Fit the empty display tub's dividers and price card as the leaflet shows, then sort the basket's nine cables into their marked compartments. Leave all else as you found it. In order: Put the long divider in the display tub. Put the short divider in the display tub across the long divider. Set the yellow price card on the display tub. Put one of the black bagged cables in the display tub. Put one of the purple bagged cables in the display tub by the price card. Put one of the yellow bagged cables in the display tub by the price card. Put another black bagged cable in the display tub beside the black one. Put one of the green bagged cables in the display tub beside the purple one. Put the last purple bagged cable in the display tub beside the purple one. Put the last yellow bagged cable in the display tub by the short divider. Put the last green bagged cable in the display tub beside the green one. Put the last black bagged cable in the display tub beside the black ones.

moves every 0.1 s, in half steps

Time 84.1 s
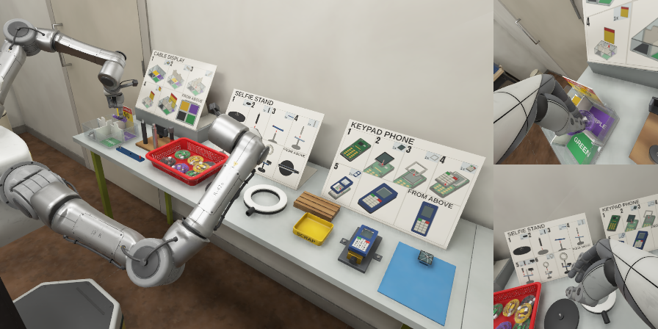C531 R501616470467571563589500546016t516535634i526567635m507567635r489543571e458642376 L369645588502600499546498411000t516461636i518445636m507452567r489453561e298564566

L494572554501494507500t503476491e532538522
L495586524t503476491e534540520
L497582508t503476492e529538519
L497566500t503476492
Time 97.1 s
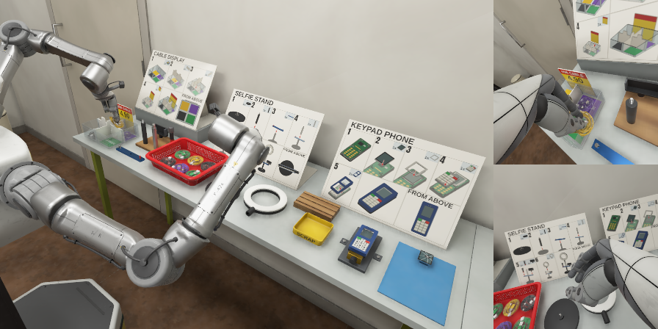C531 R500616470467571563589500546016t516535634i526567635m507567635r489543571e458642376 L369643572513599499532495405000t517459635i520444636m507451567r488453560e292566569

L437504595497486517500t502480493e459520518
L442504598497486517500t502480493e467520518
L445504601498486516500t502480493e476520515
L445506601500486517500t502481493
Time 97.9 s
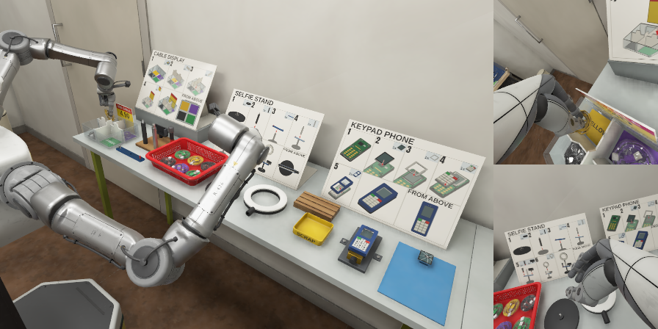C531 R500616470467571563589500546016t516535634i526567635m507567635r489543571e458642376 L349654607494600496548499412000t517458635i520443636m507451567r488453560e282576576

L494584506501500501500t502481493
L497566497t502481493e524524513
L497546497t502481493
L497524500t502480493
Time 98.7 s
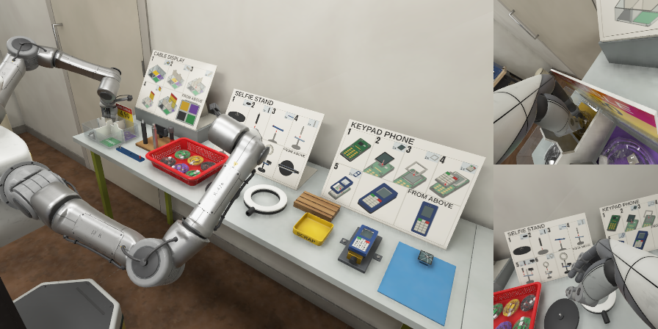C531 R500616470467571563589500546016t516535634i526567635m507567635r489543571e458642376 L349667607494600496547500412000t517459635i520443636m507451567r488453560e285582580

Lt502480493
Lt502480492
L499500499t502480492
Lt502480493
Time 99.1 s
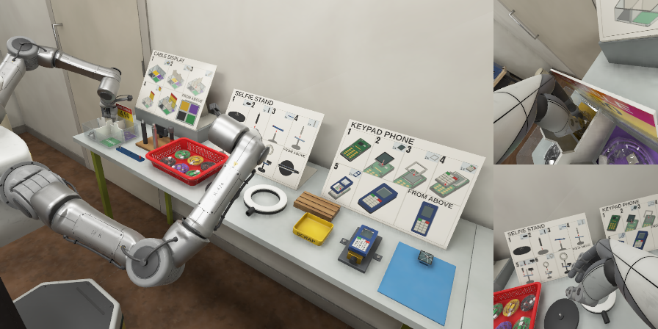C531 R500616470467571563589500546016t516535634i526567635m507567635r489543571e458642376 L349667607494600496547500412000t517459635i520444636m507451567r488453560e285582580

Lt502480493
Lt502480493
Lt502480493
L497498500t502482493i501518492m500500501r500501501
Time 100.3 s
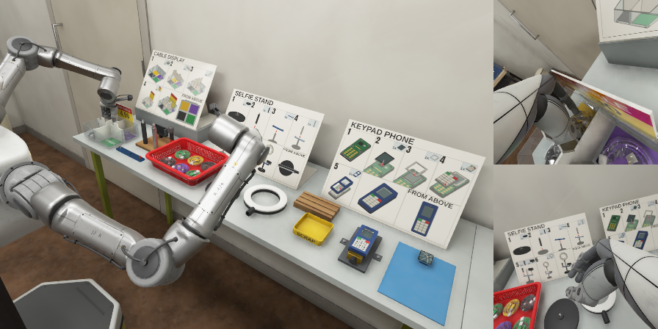C531 R500616470467571563589500546016t516535634i526567635m507567635r489543571e458642376 L350667607494600496547500412011t515469634i516431635m507453579r489457571e285582580

L497484500t500503500i500496500
L497456500t499506500i500493500
L499424496t499506500i500493500
L503402489501498499500
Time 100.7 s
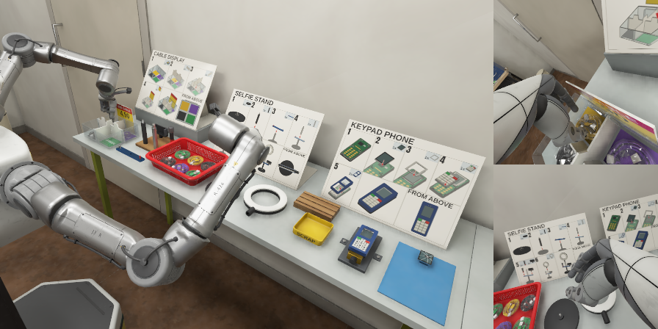C531 R500616470467571563589500546016t516535634i526567635m507567635r489543571e458642376 L350656606494600496547500412020t514474634i516424635m507452580r489457571e283579578

L517410469503498497500
L539442437504498493500t500501500
L556474412507498490500e550472479
L563486402507498487500e561474477
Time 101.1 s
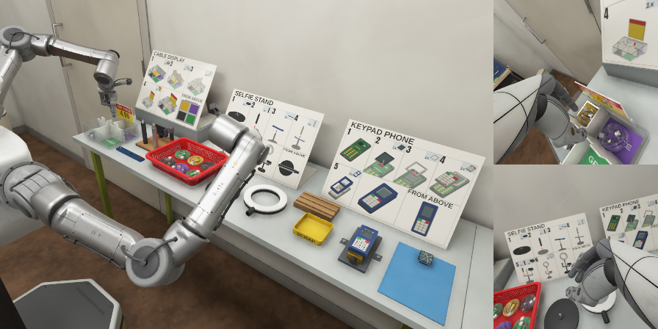C531 R501617470467571563589500546016t516535634i526567635m507567635r489543571e458642376 L359645593500600501549501413022t514475634i516423635m507452580r489457571e287572573

L562486400506498489500
L563486402506498489500
L566488405507496487500
L573492409506496486500
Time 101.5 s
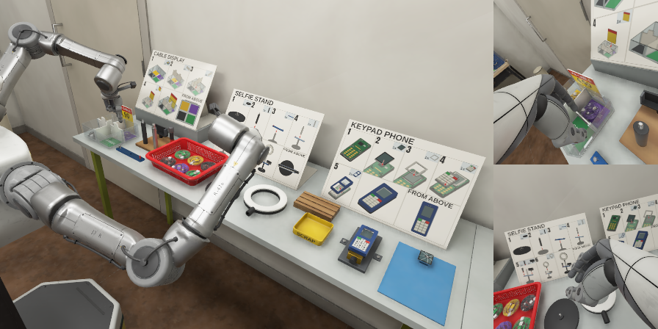C531 R500616470467571563589500546016t516535634i526567635m507567635r489543571e458642376 L373643573509599506551501414022t514476634i516423635m507452580r489457571e301567568

L577494413504498487500e587488460
L580496419506498489500
L583498422507498487500
L586500425506498486500
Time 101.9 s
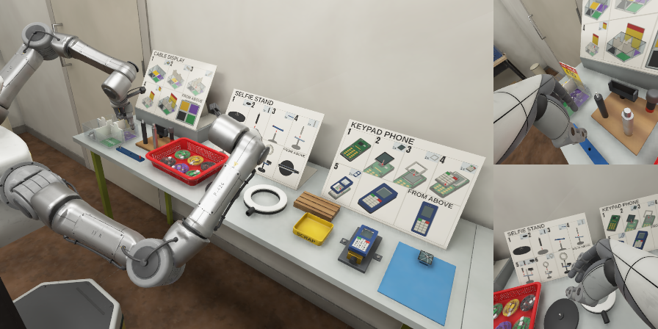C531 R501617470467571563589500546016t516535634i526567635m507567635r489543571e458642376 L391643556516598511553501415022t514476634i516423635m507452580r489457571e319565559

L586500425507498485500
L586504425507498485500
L584514423507498487500
L579532426507498487500e587526435
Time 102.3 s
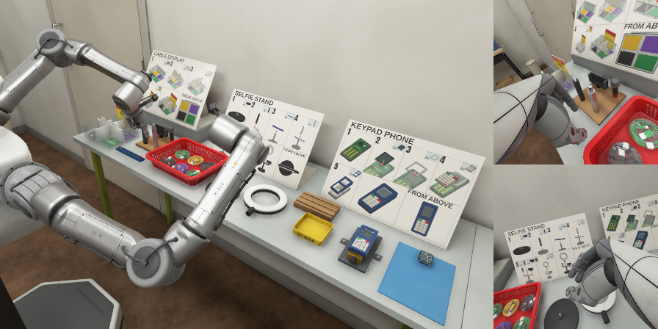C531 R500616470467571563589500546016t516535634i526567635m507567635r489543571e458641376 L410645541524595517555501416022t514476634i516423635m507452580r489457571e337568547

L566544433507498487500e577530439
L549548447504500490500e561532454
L530540465501500493500
L511520486
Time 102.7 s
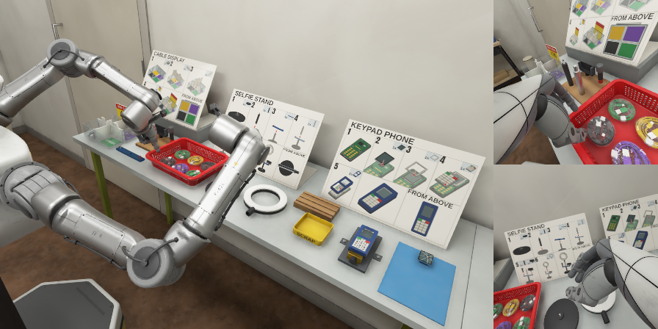C531 R501617470467571563589500546016t516535634i526567635m507567635r489543571e458641376 L420654531529593520555500417022t514476634i516423635m507452580r489457571e350573536

L500504497500500497500
hold
hold
L513518507501500496500
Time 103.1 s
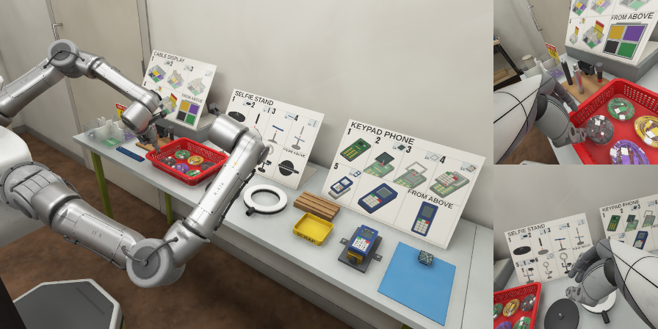C531 R500616470467571563589500546016t516535634i526567635m507567635r489543571e458641376 L420654531530593520555500417022t514476634i516423635m507452580r489457571e351574536

L530540513504500493500
L541560519506500492500
L544568519506502492500
L527562513
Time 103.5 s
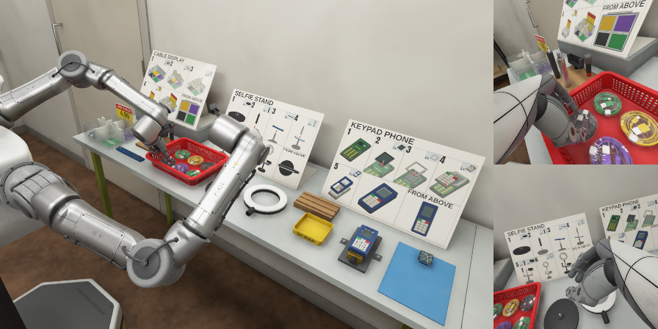C531 R501617470467571563589500546016t516535634i526567635m507567635r489543571e458641376 L429667535535591523555500417022t514476634i516423635m507452580r489457571e357582535

L510548504
L497524500
hold
L497502500
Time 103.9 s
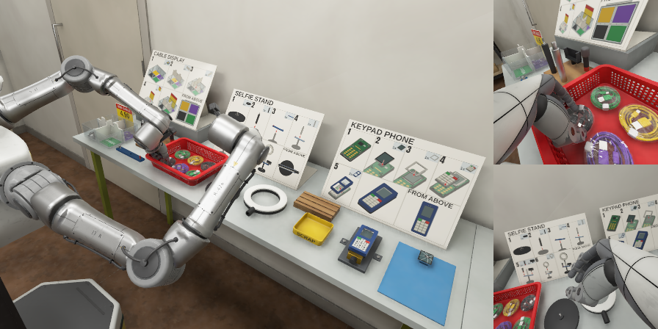C531 R500616470467571563589500546016t516535634i526567635m507567635r489543571e458641376 L430671535536590523555500416021t514475634i517423635m507452580r489457571e359586535

Lt500501500
Lt500499500
Lt501496500i500503500
hold
Lt501496500
Lt501496500i500503500
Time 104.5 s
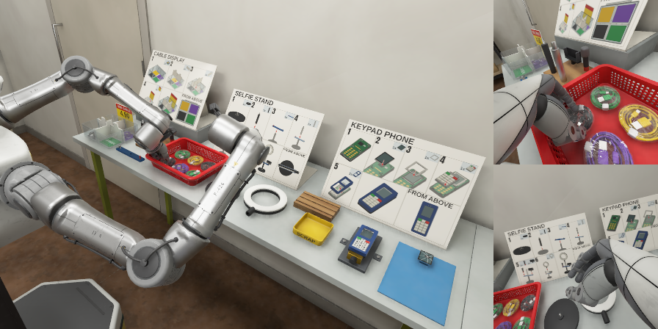C531 R500616470467571563589500546016t516535634i526567635m507567635r489543571e458641376 L430671535536590523555500416016t515471634i517425635m507453580r489457571e359587535

Li500503500
Lt501496500i500504500
Lt501496500
Lt501496500i500504500
Lt501495500i500504500
Lt501495500i500505500
Lt501494500i500506500
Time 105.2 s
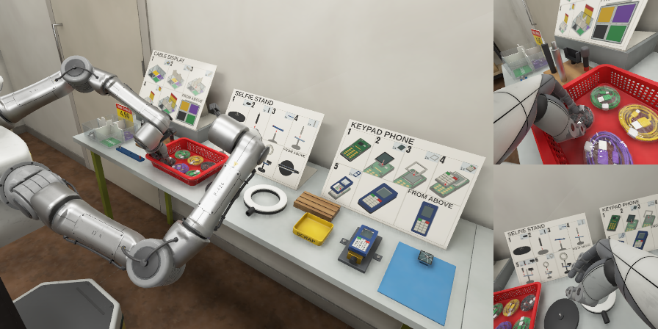C531 R500616470467571563589500546016t516535634i526567635m507567635r489543571e458641376 L430671535536590523555500416010t516467635i517429636m507453580r489457571e359586535

Lt501493500i500506500
Lt501493499i500507499
Lt501497499i501508499
Li501508499
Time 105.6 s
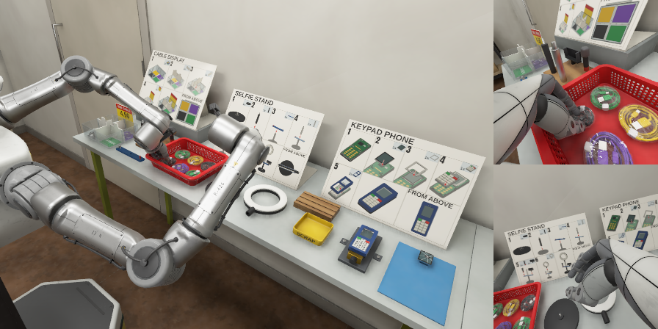C531 R500616470467571563589500546016t516535634i526567635m507567635r489543571e458641376 L430671535536590523555500416004t516463635i517434636m507453580r489457571e359586535

hold
Li501507500
Li501507500
Li501508499
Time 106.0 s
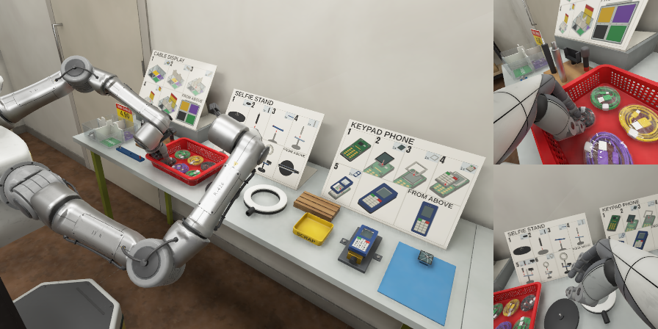C531 R500616470467571563589500546016t516535634i526567635m507567635r489543571e458641376 L430671536536590523555500416002t516464635i517439637m507453580r489457571e359586535

Li501510498
Lt501492498i502511497m500500499
Lt501485496i502515495m500500496r500500497
Lt502480493i503518492
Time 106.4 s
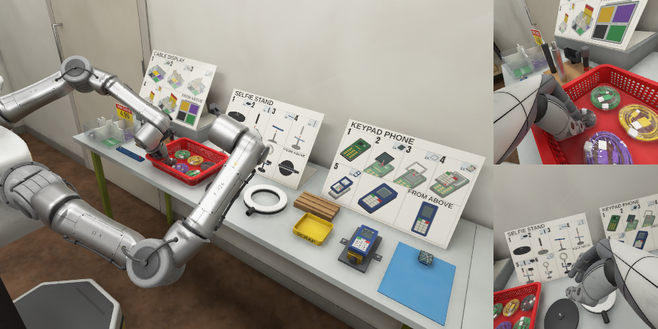C531 R500616470467571563589500546016t516535634i526567635m507567635r489543571e458641376 L430671535536590523555500416000t516463635i518446635m507452579r489457570e359586535

Lt502480494m500500497r500500497
Lt502480493m500500497r500500497
L497496500t502481494m500500497r500500497
L497480500t502481494m500500497r500499497
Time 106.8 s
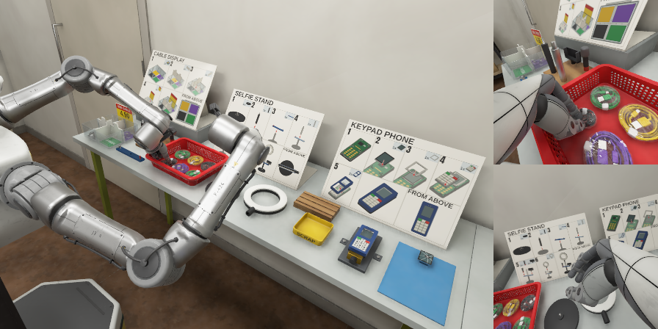C531 R500616470467571563589500546016t516535634i526567635m507567635r489543571e458641376 L430671535536590523555500416000t517461634i519445636m507452574r489457566e359586535

L494458500t502482494i502519492m500500497r500499497
L482434493t502482494i502519492m500500497r500499497
L465422487t501483494m500500497r500499497
L454432481t502483494m500500497
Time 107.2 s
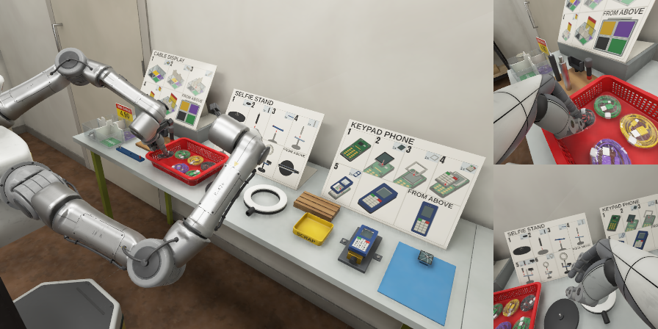C531 R501616470467571563589500546016t516535634i526567635m507567635r489543571e458641376 L427660534536590523555500416000t517460634i518443636m507452570r489455562e354579535

L451452481t501484494m500499498r500499498
L466476488t502484494m500499498r500499499
Lt502484494r500499499
Lt502484494
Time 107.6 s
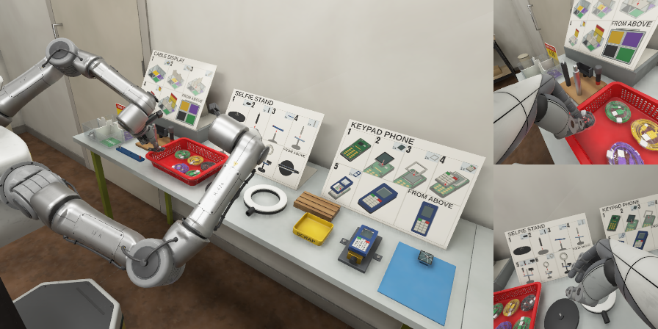C531 R500616470467571563589500546016t516535634i526567635m507567635r489543571e458641376 L420653532536590523555500416000t517459634i518443636m507451568r489454560e350573536

Lt502484494
Lt502484494
L496498499t502484494
Lt502484494
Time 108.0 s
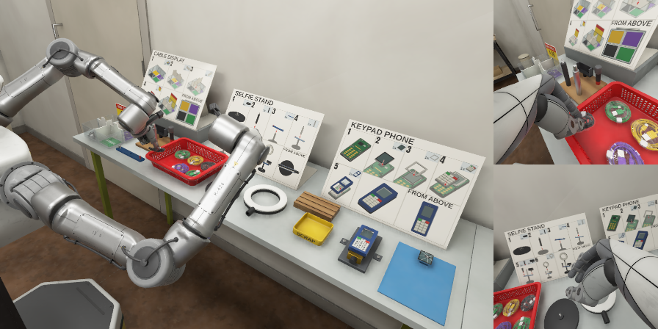C531 R500616470467571563589500546016t516535634i526567635m507567635r489543571e458641376 L420654532536591523555500416000t517459634i518442636m507451567r489454560e350573536

Lt502484494
Lt502484494
L496496501t502484494
L480482508t502484494
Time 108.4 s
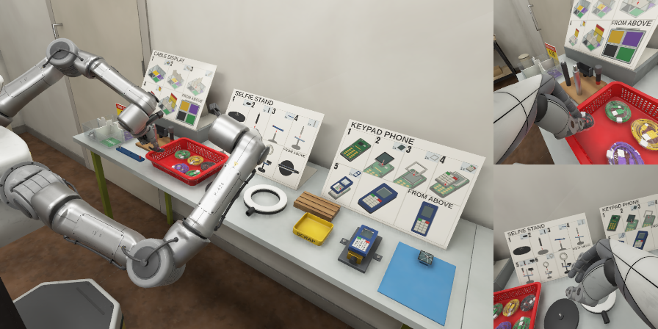C531 R501617470467571563589500546016t516535634i526567635m507567635r489543571e458641376 L420654532536591523555500416000t517459634i518442636m507451567r489454560e350573536

L462464518499502501500t502484494
L440452533499502504500t502484494
L423450547497504506500t502484494
L413462557497504506500t501485494e417466550
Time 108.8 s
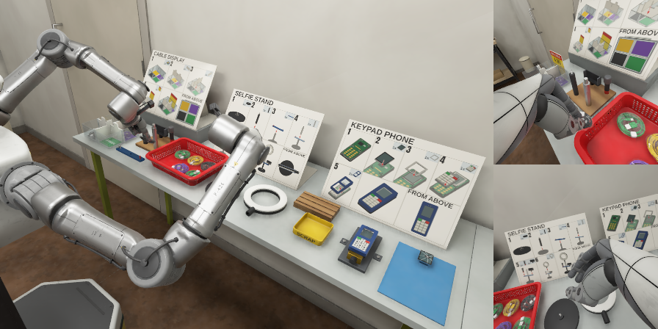C531 R500616470467570563589500546016t516535634i526567635m507567635r489543571e458641376 L409645538534591521553500415000t517459634i518442636m507451567r489454560e338566543

L412476561497504506500t501485494e416474551
L410488563497504508500t501485495e416484554
L410494565497506508500t501485495e415492556
L410498568497506508500t501485495e410498551
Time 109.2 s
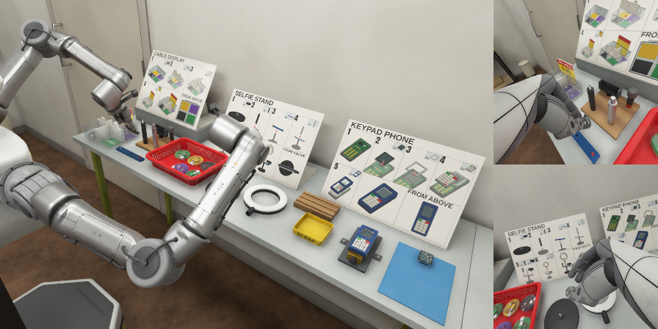C531 R500616470467571563589500546016t516535634i526567635m507567635r489543571e458642376 L394642549532593518550500414000t517458633i518442636m507451567r489454560e320562555

L410500568497504508500t501485495e408502548
L410500565496504507500t501485495e408506543
L410500565496504507500t501485494e403508539
L410500565497504508500t501484494e401512533
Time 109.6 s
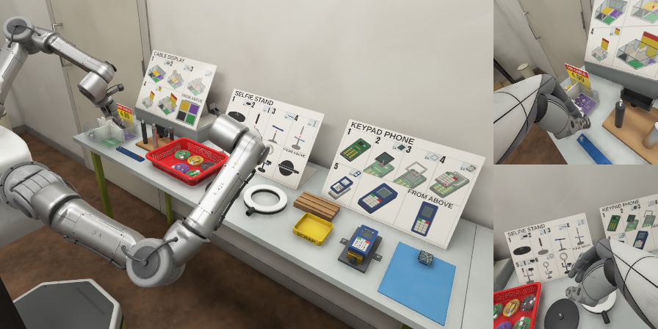C531 R500616470467571563589500546016t516535634i526567635m507567635r489543571e458642376 L373643565528595514546500411000t517459634i518442636m507451567r489454560e298562564

L409502564497504508500t501484494e399516529
L409504564497504508500t501484495e398518521
L409504564499504507500t501484494e397522517
L412504564497506506500t501484494e395526513
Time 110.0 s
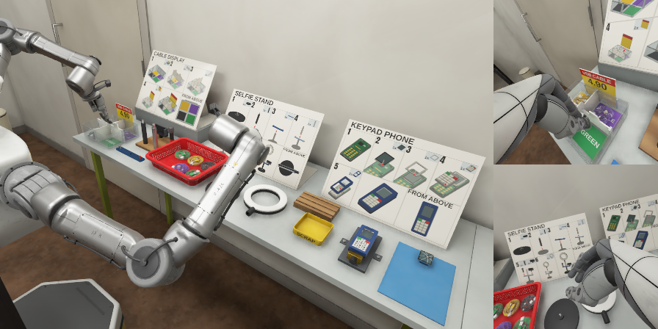C531 R500617470467571563589500546016t516535634i526567635m507567635r489543571e458642376 L355644578523597511543500410000t517459634i518442636m507451567r489454560e276566569

L412508561497506506500t501485494e399530509
L423530553497504506500t501485494e424534508
L442558540500502506500t501485494e456536512
L467574524t501484495e493532518
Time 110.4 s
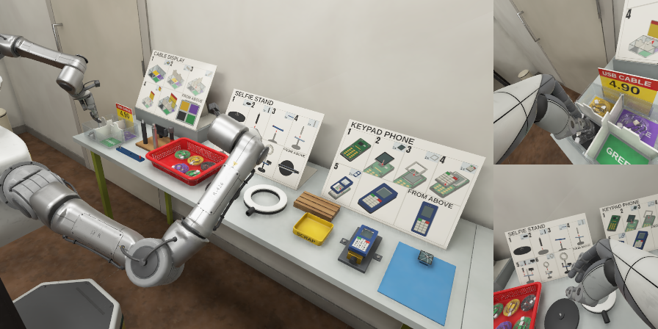C531 R500616470467571563589500546016t516535634i526567635m507567635r489543571e458642376 L339650589520598508540500408000t517459633i518442636m507451567r489454560e259573571

L489574508t501484495e517526523
L497560500500500500500t501484495e524518519
L497542497t501484494
L496522499t501484494
